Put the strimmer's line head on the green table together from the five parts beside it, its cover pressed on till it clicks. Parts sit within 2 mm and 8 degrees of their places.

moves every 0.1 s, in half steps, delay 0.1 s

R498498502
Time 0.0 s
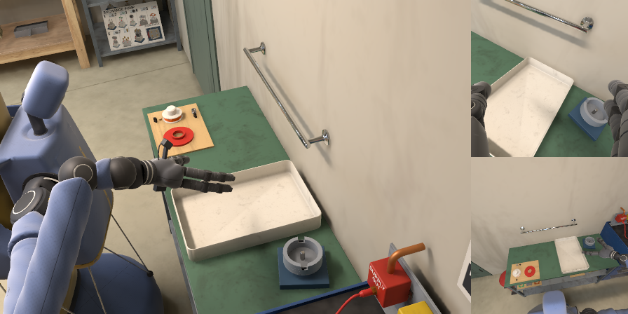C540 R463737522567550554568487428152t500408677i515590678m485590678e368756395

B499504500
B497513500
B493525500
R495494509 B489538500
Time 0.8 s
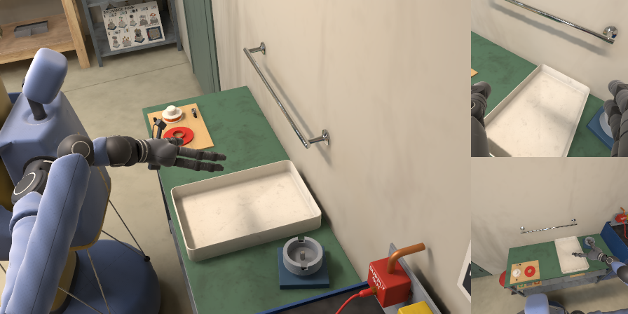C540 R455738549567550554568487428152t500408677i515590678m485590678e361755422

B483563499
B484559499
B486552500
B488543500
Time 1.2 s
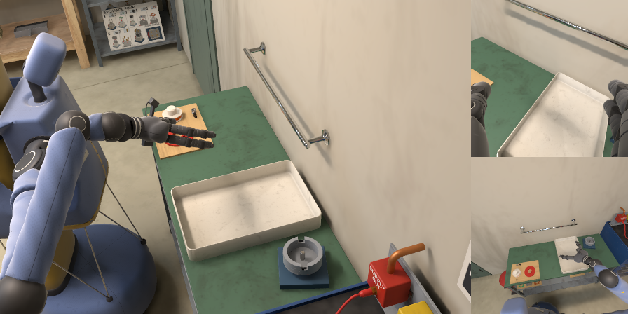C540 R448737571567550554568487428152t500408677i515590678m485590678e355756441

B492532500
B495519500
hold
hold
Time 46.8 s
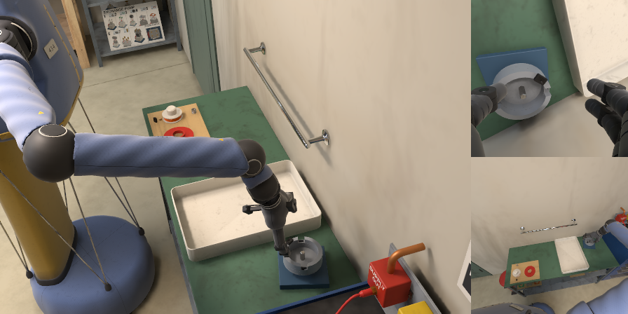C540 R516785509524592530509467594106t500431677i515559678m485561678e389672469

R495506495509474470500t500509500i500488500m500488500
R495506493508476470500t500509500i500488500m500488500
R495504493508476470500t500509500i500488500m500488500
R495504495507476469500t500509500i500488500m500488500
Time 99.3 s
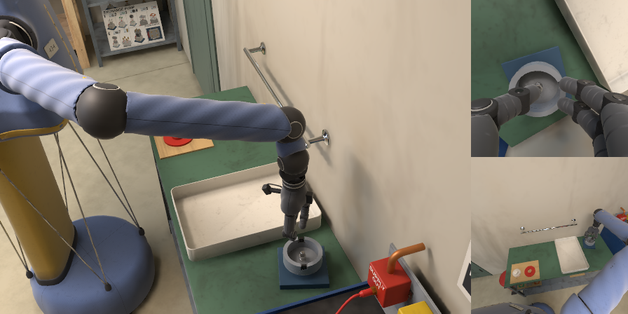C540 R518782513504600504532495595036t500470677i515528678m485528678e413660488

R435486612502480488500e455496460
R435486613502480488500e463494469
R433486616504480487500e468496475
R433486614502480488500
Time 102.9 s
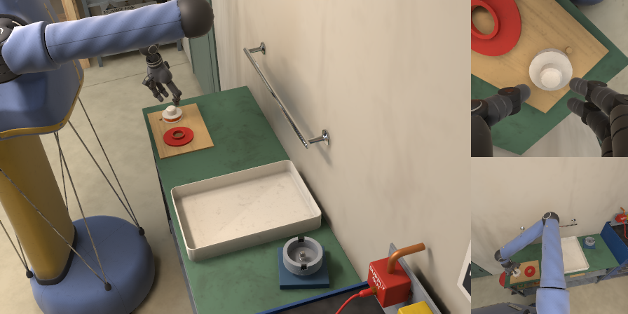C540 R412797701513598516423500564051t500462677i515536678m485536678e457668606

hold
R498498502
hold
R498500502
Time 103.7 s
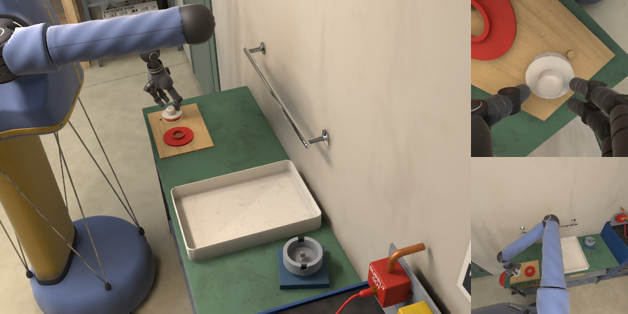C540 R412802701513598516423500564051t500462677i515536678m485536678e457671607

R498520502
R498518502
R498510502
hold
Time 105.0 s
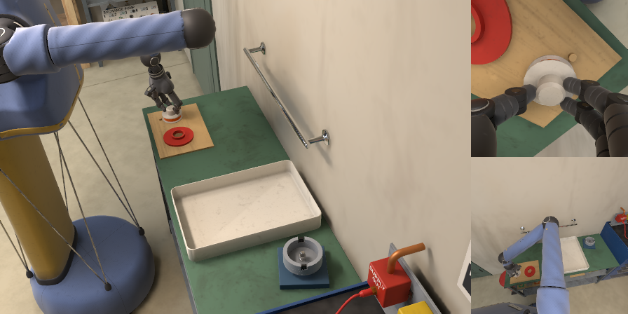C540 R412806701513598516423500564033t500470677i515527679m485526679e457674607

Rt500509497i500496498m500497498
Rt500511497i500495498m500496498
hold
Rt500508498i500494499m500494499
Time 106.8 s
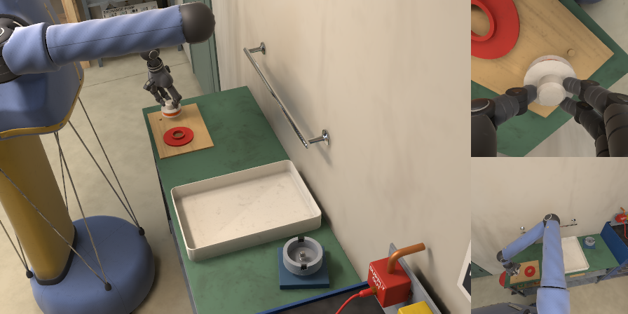C540 R413796699514598516424500565031t500473677i515527678m485526678e457667604

R550448407499522496500m500492497
R560468391499524496500
R563474389499524496500
R562478389499526494500e486476371
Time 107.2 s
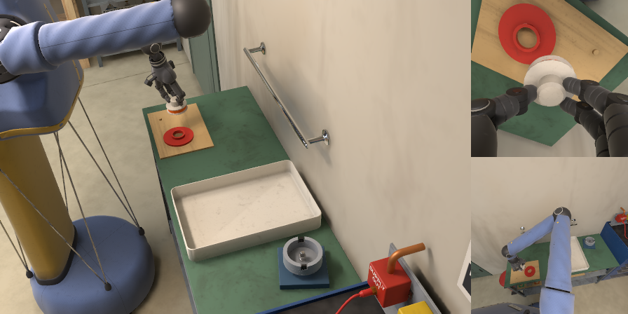C540 R425784679519597514435502576031t500473677i515527678m485525678e456654578

R560478389499526494500e478474376
R558478392501526494500e472480371
R560476391501526494500e465482368
R560478389501524494500e457486371
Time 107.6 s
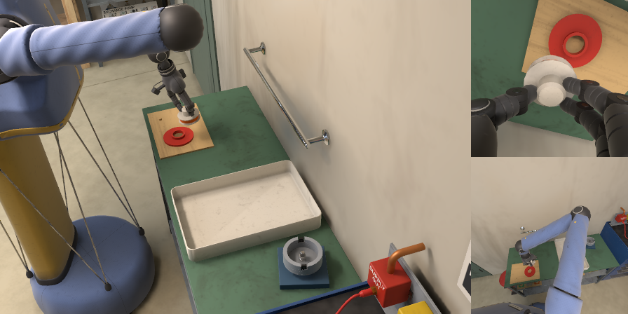C540 R438780656525596511450503587031t500473677i515527678m485525678e450649552

R562478391501524494500e451490370
R562480391501526496500e445496371
R562480389501526496500e440500376
R562482389501524496500e434500377
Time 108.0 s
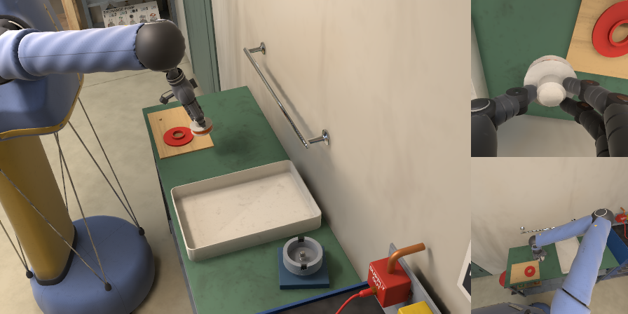C540 R450776635529595509464503593031t500473677i515527678m485525678e442648532

R562484389503524495500e429506384
R562486391504526497500e428510390
R562486391502526498500e430510400
R564486391502524500500e432512414
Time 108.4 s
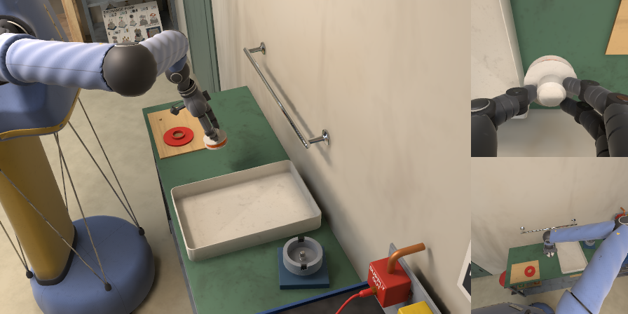C540 R465773608532594505484500599031t500473677i515527678m485525678e424649503

R563490389502524500500e433514421
R563492389502526500500e436518427
R562492389502526502500e439518435
R562494389502524502500e445514446
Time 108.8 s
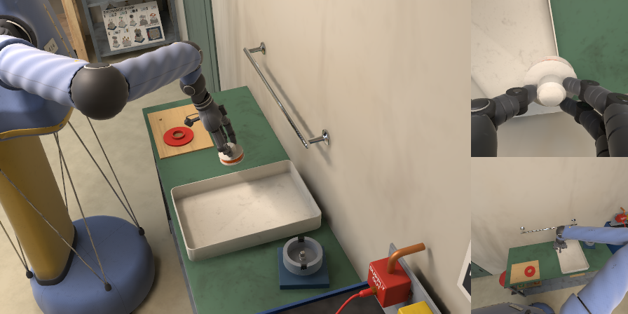C540 R478772584532595501502498600031t500473677i515527678m485525678e411651488

R563494389502524502500e455514458
R563496389502526502500e462514465
R563496389503526504500e472516474
R563500389501524504500e481514483
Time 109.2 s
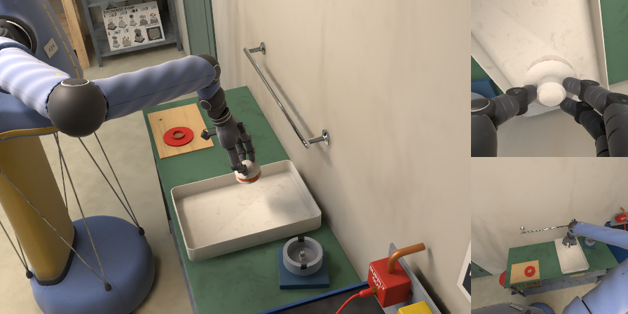C540 R492772560530596498520496598031t500473677i515527678m485525678e403653481

R563500389501524504500e491510491
R564500391501526504500
R563498389501526504500
R563500389499526504500e513510508
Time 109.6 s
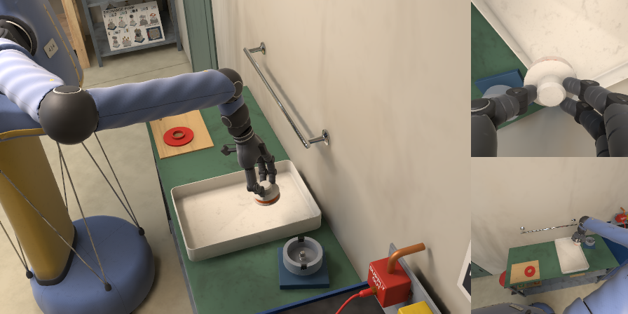C540 R505773537525597495537495593031t500473677i515527678m485525678e401655479

R563502389499526504500e523506517
R564502391499526504500
R560504395499524504500
R549518413496520503500
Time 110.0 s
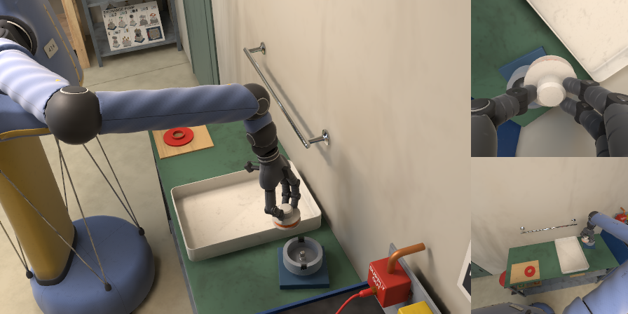C540 R519774513519598492554497584031t500473677i515527678m485525678e406657482

R537538438496514501500
R519550465498508498500e527528518
R506548487498504498500
R500530502
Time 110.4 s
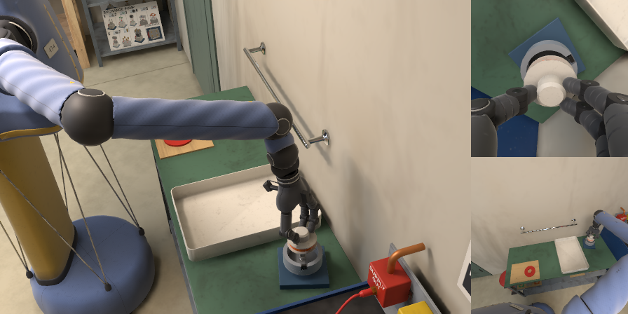C540 R525783501517598489561498579031t500473677i515527678m485525678e411661486

Ri500491497
hold
hold
hold
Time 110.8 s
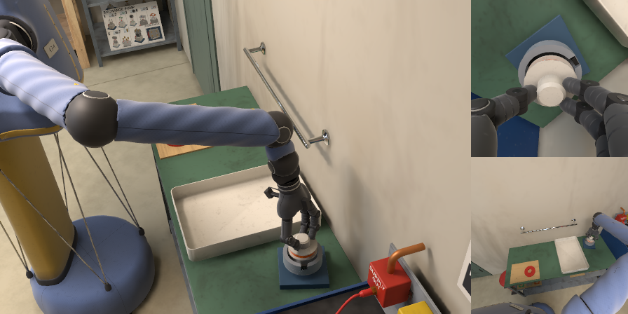C540 R526785501517598488561499579030t500473677i515526678m485525678e411662486

hold
hold
R498494502
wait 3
R498504500500502502500
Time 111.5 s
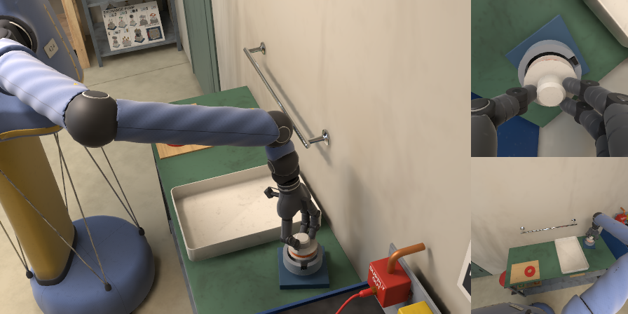C540 R526785501517598488561499579030t500473677i515526678m485525678e411662486

R500512500503502504500
R500518500
R498518500
R496514501
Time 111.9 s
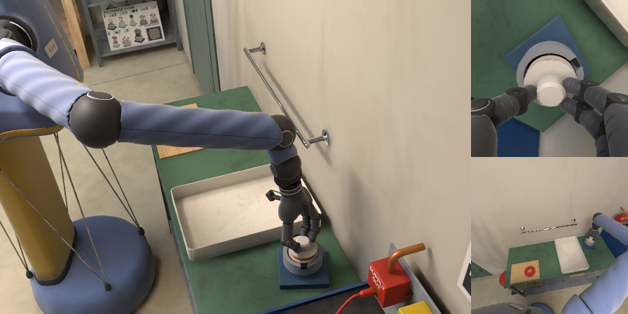C540 R526789501515598489562499579030t500473677i515526678m485525678e413664487

R496510503
R496506503
R496506503
R498502502
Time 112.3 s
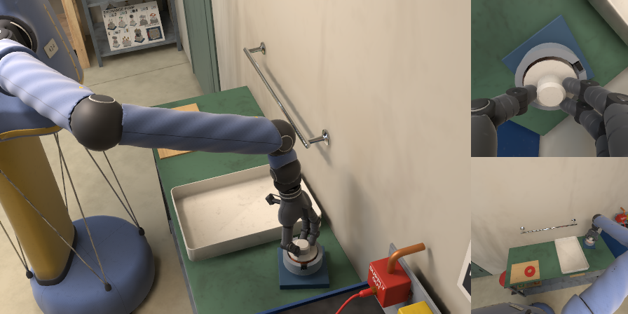C540 R526792501516598489562499579030t500473677i515526678m485525678e413666487

hold
hold
R498502500500492500500
R496500501500482500500
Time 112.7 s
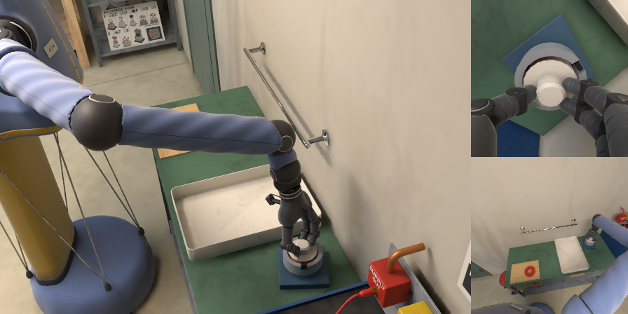C540 R526792501516598490561499580030t500473677i515526678m485525678e413666487

R496500501500474500500
R496500501500472500500
R498498500500474498500
R498494502500478498500e502498502
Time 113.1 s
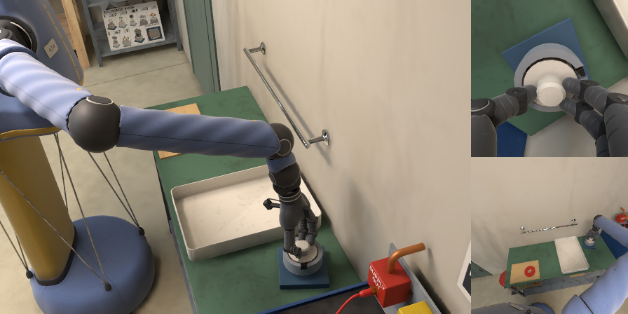C540 R526793500517598493545499589030t500473677i515526678m485525678e411665485

hold
hold
hold
hold
hold
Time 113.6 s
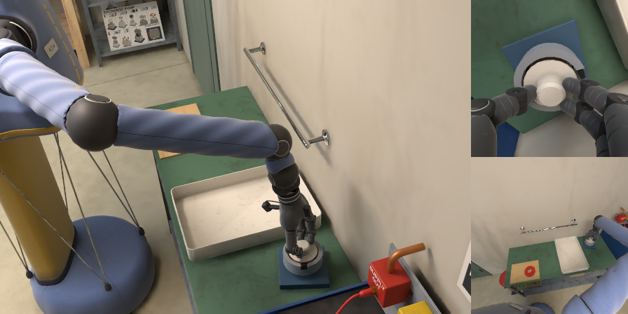C540 R526792501518598494540499592030t500473677i515526678m485525678e411664486

R496500501
R496504501
R496506503
R498506502
hold
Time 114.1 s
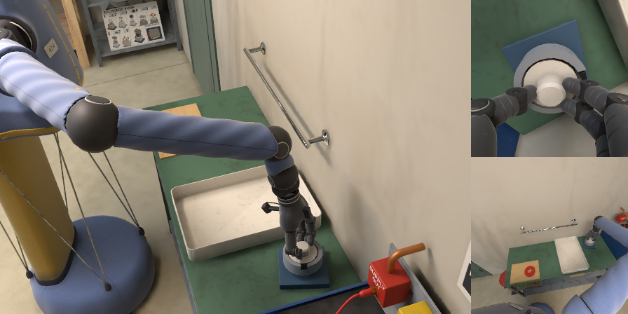C540 R526794500518598494540498592030t500473677i515526678m485525678e411665485

R498498502
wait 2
Rt500505498i500496499m500497499
Rt500501500i500499500m500499500
Rt500499500i500501500m500501500
Rt500497500i500503500m500503500
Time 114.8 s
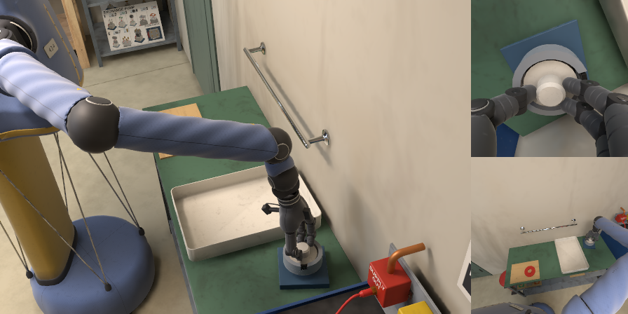C540 R526795500518598494540498592032t500471677i515527678m485526678e411666486

Rt500496500i500504500m500504500
Rt500492500i500508500m500508500
Rt500493500i500507500m500508500
hold
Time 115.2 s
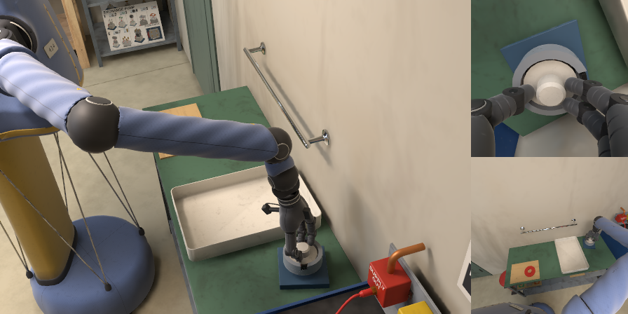C540 R526795500518598494540498592044t500465677i515533678m485532678e411666486

hold
Rt500498500i500501500
Rm500501500
Rt500498500
hold
Rt500497500
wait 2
R496470501t500497500
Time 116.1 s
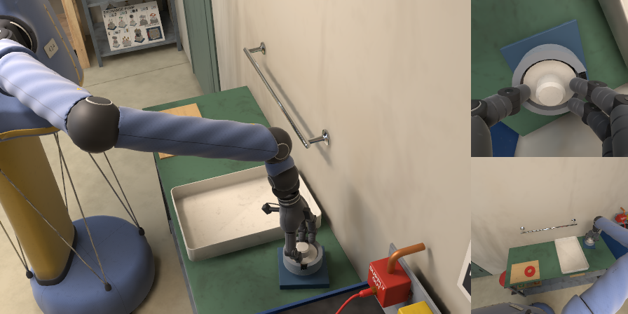C540 R526795501518598494540498592051t500463676i515536678m485536678e411666486

R496446501
R498432502t500499500
R499442504t500501500e503478506
R498462502
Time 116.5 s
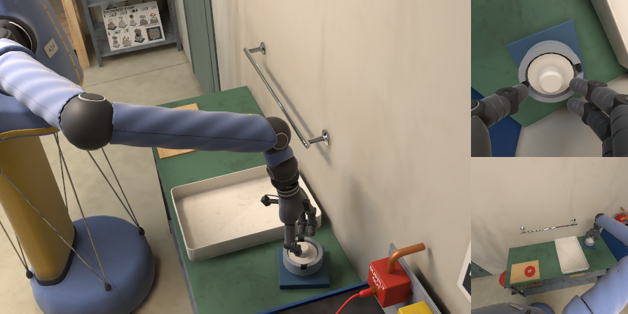C540 R526784500518598494540498592053t500461676i515536678m485536678e409661484

hold
Rt500501500
hold
Ri500501500
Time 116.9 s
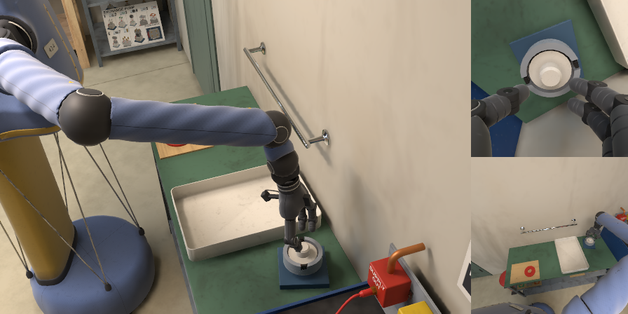C540 R526782500518598494540498592052t500462676i515536678m485536678e409660484

Rt500492503i500508502m500508502
Rt500475505i500524504m500524504
Rt500457502i500542502m500542502
Rt500460498i500543498m500542498
Rt500470495i500528497
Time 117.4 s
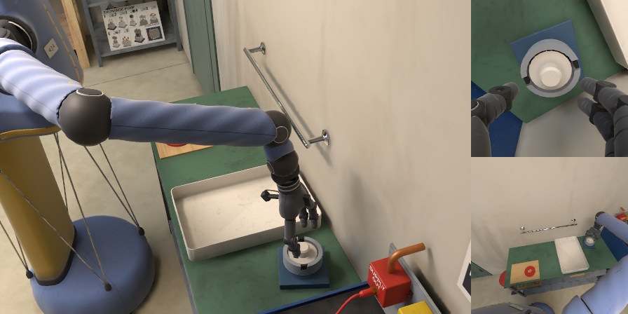C540 R526782500518598494540498592117t500429681i515568682m485568682e409660484

Rt500487497i500515497m500515497
Rt500494498i500506498
hold
R497492505498498500500
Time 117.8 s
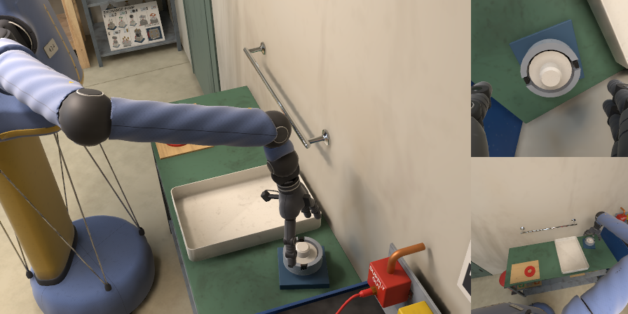C540 R526782500518598494540498592152t500409677i515590678m485590678e409660484

R489478518498496500500
R477466536500494498500t500505500i500496500m500496500
R457468563499490496500t500513500i500488500m500488500
R441480588497484494500t500512500i500488500e472494478
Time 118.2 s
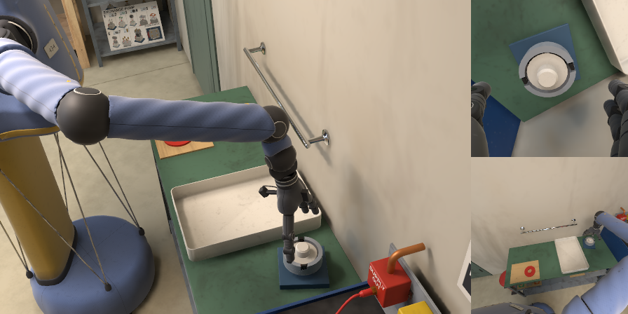C540 R523778505519598494537499593152t500411677i515587678m485587679e405657482

R432490608497480492500t500510499i500489499m500490499e475492482
R429494614497480492500t500507500i500489500m500490500e479496485
R427494615497480494500t500506500i500489500m500489500e486498490
R427492615497480494500t500506500i500488500m500489500e493500495
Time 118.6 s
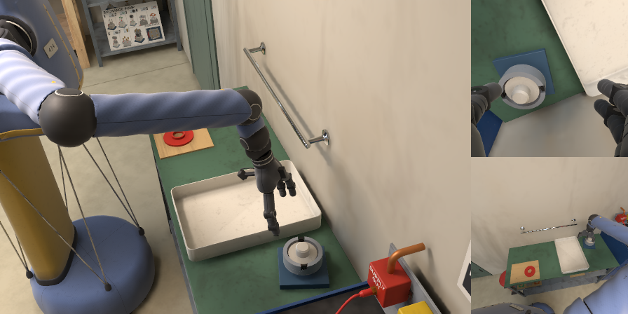C540 R509777527525596494524500597124t500425677i515571678m485572678e400655478

R429492612497480494500t500506500i500488500m500489500e500494502
R429494612495480495500t500507500i500488500m500489500
R429494614495480495500t500508500i500488500m500489500
R427498615495480497500t500509500i500488500m500489500e528496522
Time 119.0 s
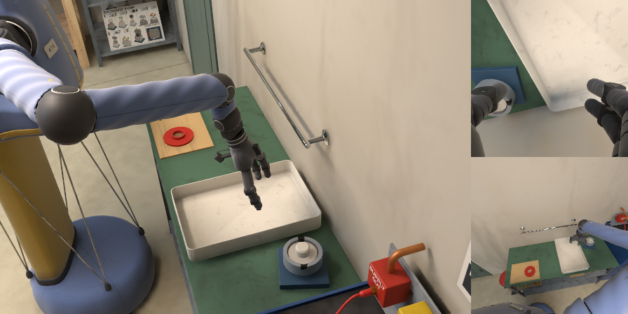C540 R495776550531595494510503599102t500433677i515557678m485559678e402653480

R427500615496480499500t500509500i500488495m500489499e538488533
R427502615496480501500t500509500i500488489m500488493e547488543
R429504614496480503500t500509500i500494493m500488488e555492552
R429506612495480505500t500509500i500496493m500494493e560490557
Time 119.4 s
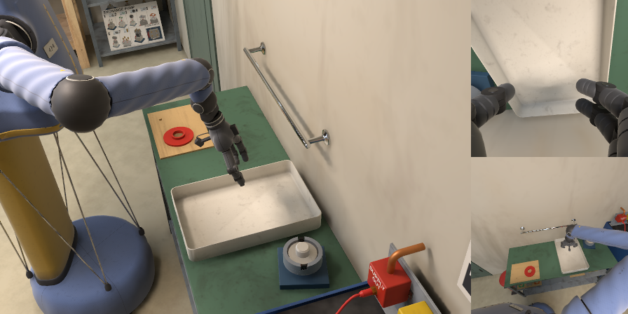C540 R480776573533594495496506600076t500444677i515540671m485543674e412650489

R429508612495480507500t500511493i500498495m500496493e565494569
R429510612495480507500t500512488i500498496e569496578
R431512612495480509500t500508493i500499498m500499497e570496586
R431514612496482511500t500502503i500497499m500497498e571498594
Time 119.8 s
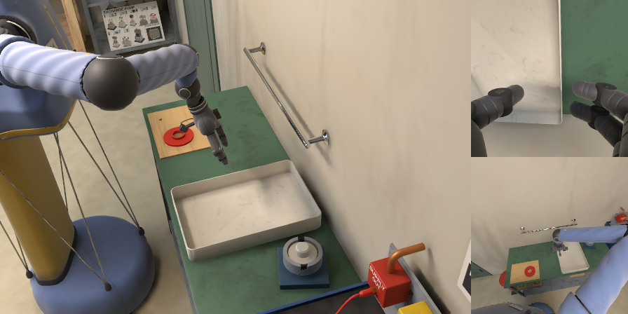C540 R466778596531595496481510598056t500458668i515538665m485537665e427648507

R431516612498480512500t500500501i500500499m500500499e566504599
R431518612498480512500t500502497i500499500
R430520610498480514500t500504496i500498500m500499500
R430520610496480515500t500501494i500501500m500501500e557518604
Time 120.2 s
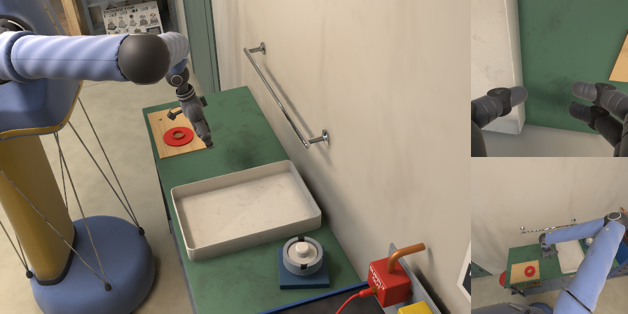C540 R452783619523597498467510594053t500461668i515536664m485537664e441649530

R432522610499480516500t500500496e549520608
R433524612499480516500e545524604
R434524610501480516500e537530606
R434524608501480516500
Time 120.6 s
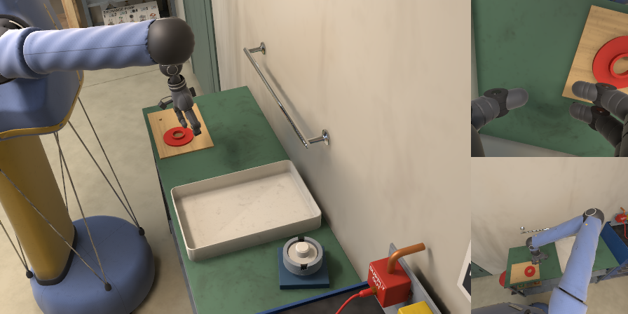C540 R438788642513599498453508588053t500462663i515537664m485537664e451653555

R436528605501482516500
R440532596502482514500
R455546574502486512500e515552571
R469558547501492508500
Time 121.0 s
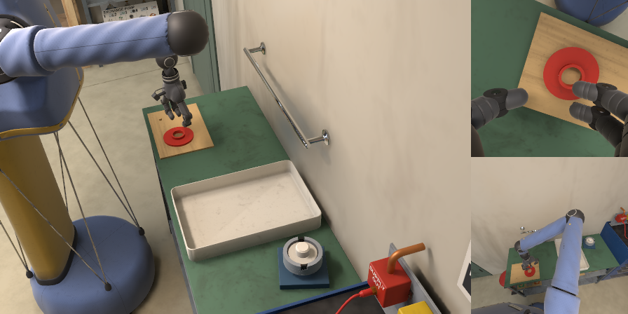C540 R425795663503600499441502581053t500461663i515537664m485537664e456662575

R484562525503496504500
R491556509
R496534503
hold
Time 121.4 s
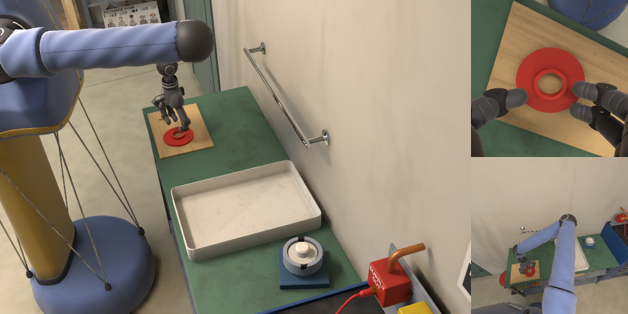C540 R422806667500600500439500580053t500461663i515537664m485537664e457670578

R498498502
hold
R498500502
R500510502
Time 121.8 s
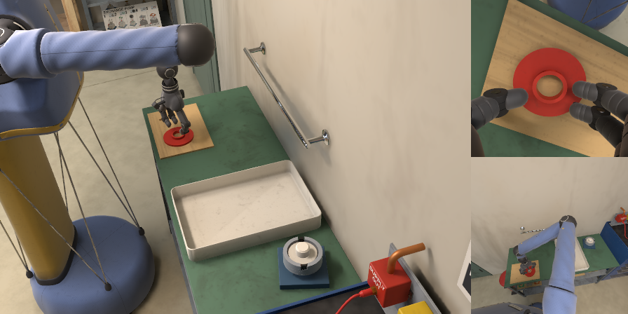C540 R422807667500600500439500579053t500461663i515537664m485537664e457672578

R500520502
R498524500
R498520500
R498518502e501508504
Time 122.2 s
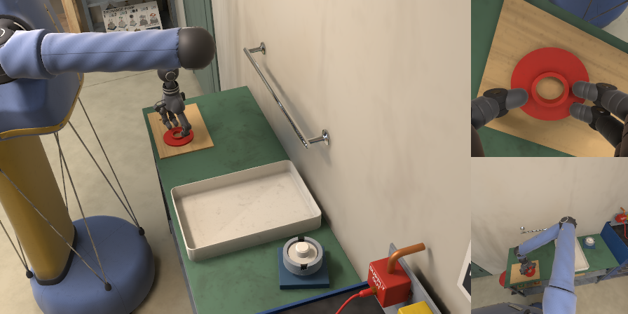C540 R422811667500600500439500579053t500461663i515537664m485537664e457675579

R498516502t500502498i500498497m500498497e500508502
R498512502t500501500i500499500m500499500e502512498
R498508500t500503500i500497500m500497500
R498504500t500503496i500495497m500495497
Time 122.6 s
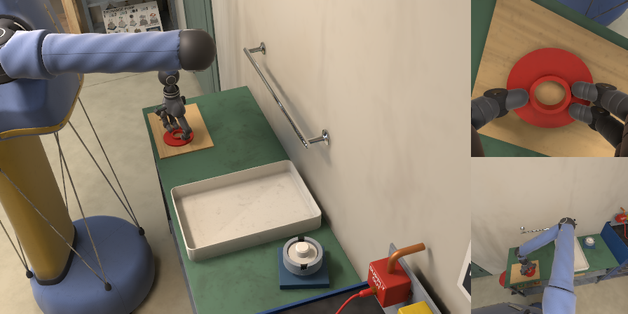C540 R422815667500600500439500579051t500463662i515536663m485536663e458677579

Rt500503496i500496496m500496496
R498502502t500500499i500502500m500502500
Rt500501501i500501501m500501501
Rt500504501i500498501m500498501
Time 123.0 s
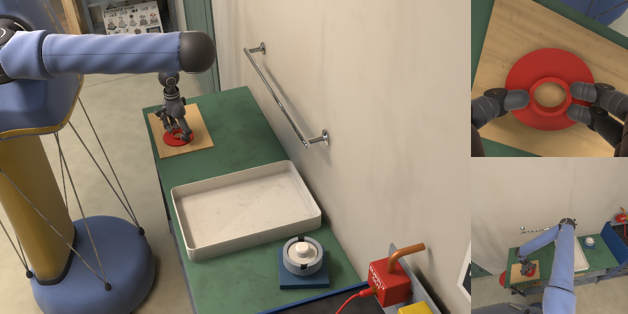C540 R422816667500600500439500579048t500464660i515535662m485534661e458678579

Rt500507499i500495499m500495499
hold
Rt500506497i500494497m500495497
hold
hold
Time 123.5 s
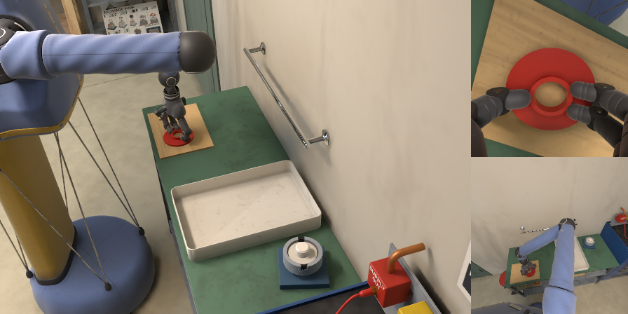C540 R422816667500600500439500579045t500466660i515534662m485533662e458678579

Rt500507496i500494497m500495497
R498494500
R498470500
R500444500
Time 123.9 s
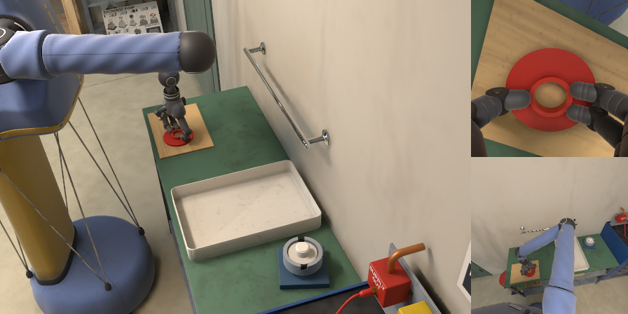C540 R422815667500600500439500579045t500466659i515533660m485533660e458676579

R506418487500502498500
R517408469499506496500e490422459
R535420440499512492500
R552440417498516488500
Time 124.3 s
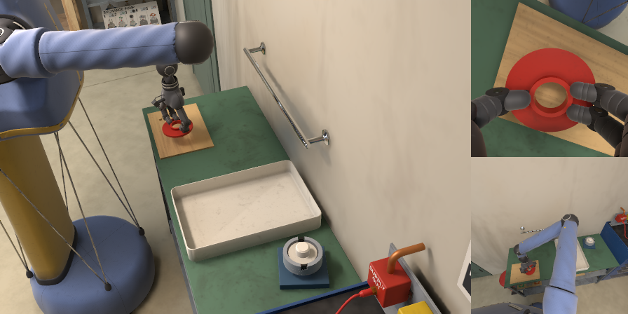C540 R425799663503600500442501581045t500466659i515533660m485533660e456662570

R561458399500518486500
R562466395500520486500e466466386
R562472395500520486500e462470387
R563472399499520484500e458474389
